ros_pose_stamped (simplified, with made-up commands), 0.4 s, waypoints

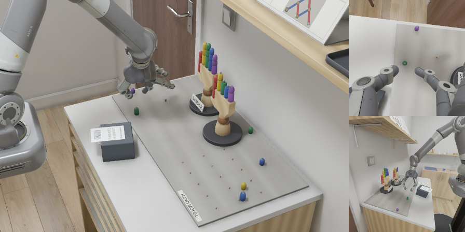R 537 210 124, 3 39 -92, 99 8 7, 38, tips 0 -32 176, 30 124 157, 0 29 178, -30 124 157. Base. Camera 100 -1262 1127, 30 75 -59, 93 -37 0
pose: {position: {x: 0.5370, y: 0.2101, z: 0.1241}, orientation: {x: -0.659, y: -0.725, z: -0.160, w: 0.124}}
gripper: {position: 0.0376}
thumb: {thumb_x: 0.0000, thumb_y: -0.0316, thumb_z: 0.1760}
index: {index_x: 0.0303, index_y: 0.1244, index_z: 0.1569}
middle: {middle_x: 0.0000, middle_y: 0.0293, middle_z: 0.1781}
ring: {ring_x: -0.0303, ring_y: 0.1242, ring_z: 0.1573}
base: {forward: 0.0000, left: 0.0000, turn_left: 0.000}

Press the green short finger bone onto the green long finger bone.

pose: {position: {x: 0.5342, y: 0.2238, z: 0.0878}, orientation: {x: -0.667, y: -0.698, z: -0.204, w: 0.163}}
gripper: {position: 0.0379}
thumb: {thumb_x: 0.0000, thumb_y: -0.0320, thumb_z: 0.1760}
index: {index_x: 0.0303, index_y: 0.1238, index_z: 0.1575}
middle: {middle_x: 0.0000, middle_y: 0.0301, middle_z: 0.1782}
ring: {ring_x: -0.0303, ring_y: 0.1237, ring_z: 0.1576}
base: {forward: 0.0001, left: 0.0000, turn_left: 0.000}
